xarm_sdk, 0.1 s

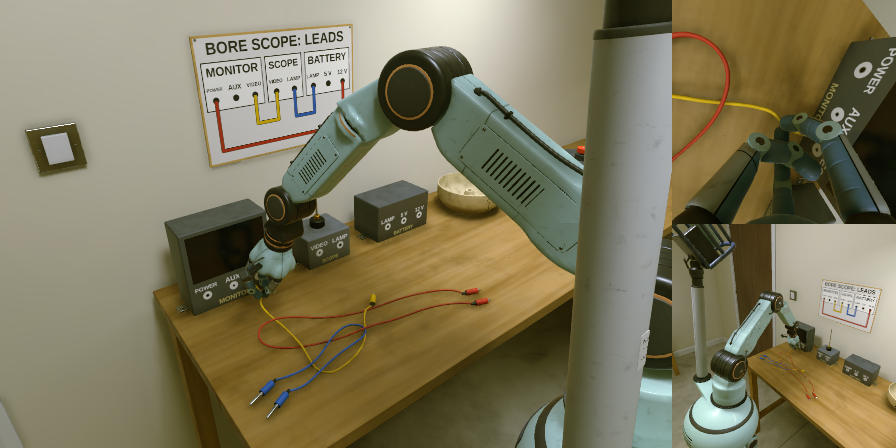R 597 218 45, 32 18 -93, 94 -13 30, 12, tips 0 28 100, 7 0 143, -8 1 144. Base. Camera -180 545 629, 74 -50 -45, -57 -82 -3
arm.set_servo_cartesian([596.6, 218.5, 44.8, 162.0, -12.0, 86.1])
arm.set_gripper_position(71)
arm.move_thumb(0.0, 27.5, 100.3)
arm.move_index(6.6, -0.2, 143.3)
arm.move_middle(-7.6, 1.1, 143.6)
base.move(0.0, 0.0, 0.0)

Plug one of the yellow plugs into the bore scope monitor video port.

arm.set_servo_cartesian([596.0, 217.4, 44.8, 162.4, -12.1, 86.8])
arm.set_gripper_position(63)
arm.move_index(-7.7, -1.5, 135.1)
arm.move_middle(4.6, -1.1, 137.1)
base.move(-0.2, 0.0, 0.0)
